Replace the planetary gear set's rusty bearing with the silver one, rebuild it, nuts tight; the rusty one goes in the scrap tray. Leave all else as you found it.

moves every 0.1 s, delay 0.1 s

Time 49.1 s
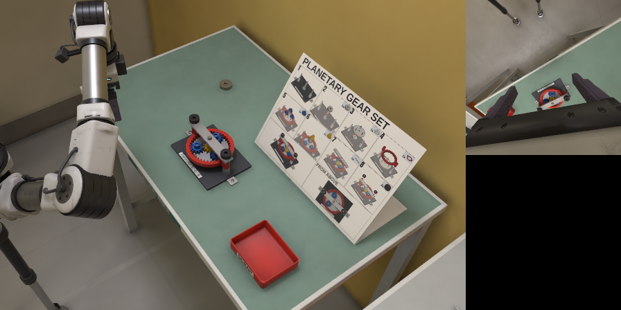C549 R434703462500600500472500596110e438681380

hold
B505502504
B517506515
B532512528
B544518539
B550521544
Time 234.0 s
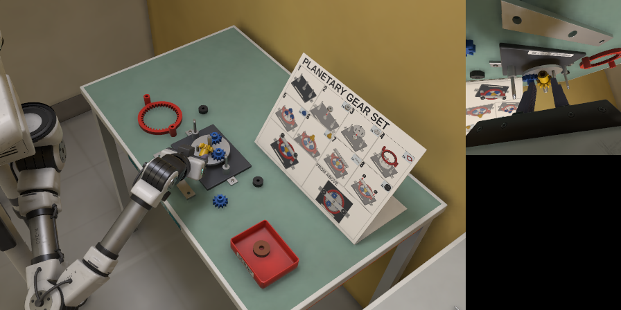C549 R483755465533557575408500540030e407758361

hold
hold
R502504504
R504507508501500499500
R504508510
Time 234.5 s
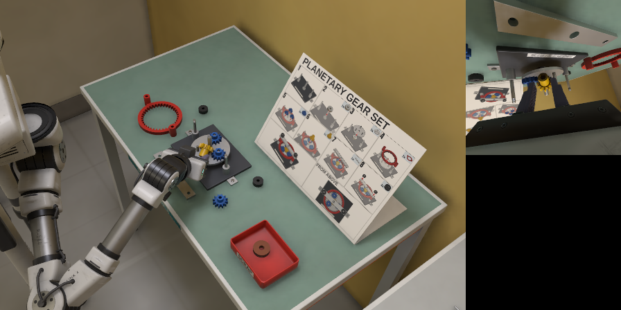C549 R483756466533558575408500540030e408758361

R503507508
R503506507
R503505506501500500500
R502503504
hold
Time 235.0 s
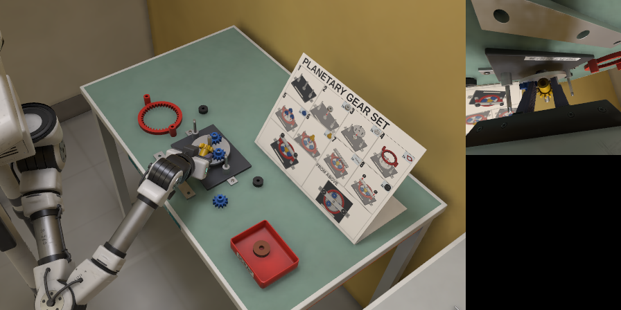C549 R485760470533556576408500540030e410761363

hold
R500500500500500500470
hold
hold
hold
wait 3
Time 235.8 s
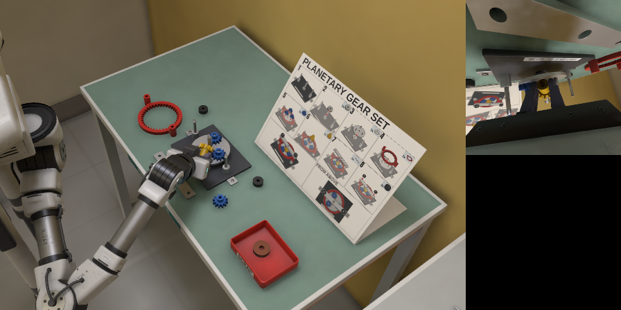C549 R485760470533556576408500540021e410761363

hold
R499494498
R498488496
R498483495499499499500
R498482495498498497500
R497479494497495493500
R497476494494491487500
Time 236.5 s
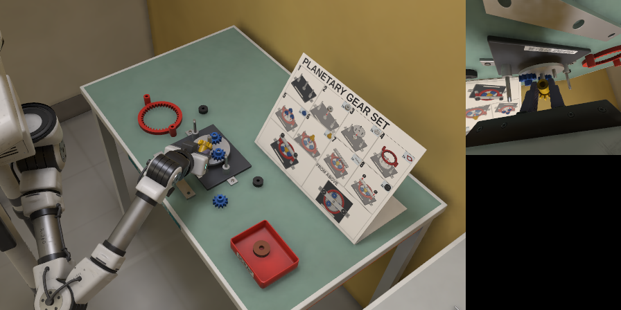C549 R485754468533556576408502539021e411757362

R498477494490485479500
R499481496487480472500
R500485497485478469500
R500487499484477468500
R500489500484477467500
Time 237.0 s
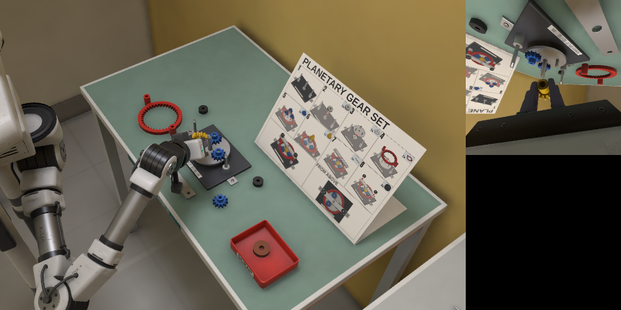C549 R484743466534558574410542509021e413752361

R501491502484477467500
R502494504484477467500
R503495506484476467500
R504497507484476467500
R505498508484477467500
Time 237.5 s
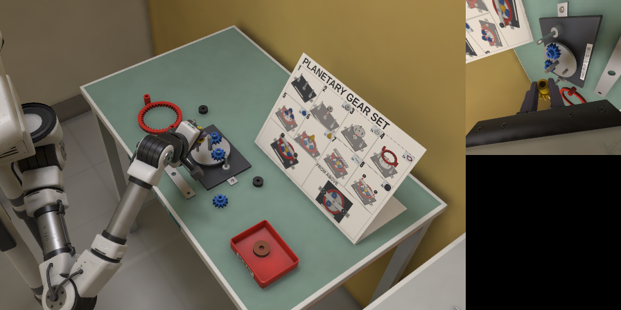C549 R484739467538558572454579460021e418752362

R505499509484477467500
R505499509484477467500
R504499510484477467500
R505500510484477467500
R505500510484476467500
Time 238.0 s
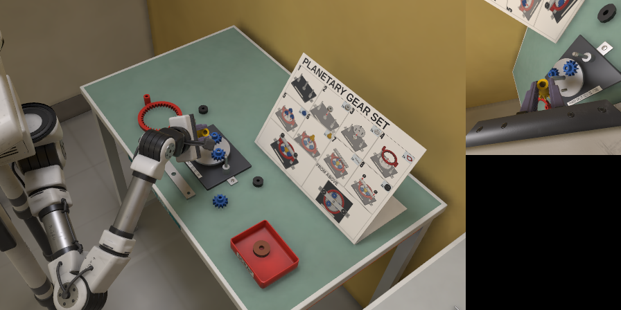C549 R487738472541556572524569432021e422753365

R505501510484477467500
R504503510484477468500
R503506510485478469500
R503508507488482475500
R502509505491487482500
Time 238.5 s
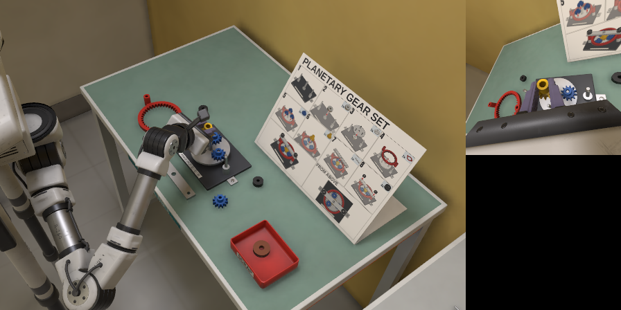C549 R489739477542553573578519441021e426755367

R501505502495493490500
hold
R500500500
hold
R500501500500501500500
R501501500499504500500
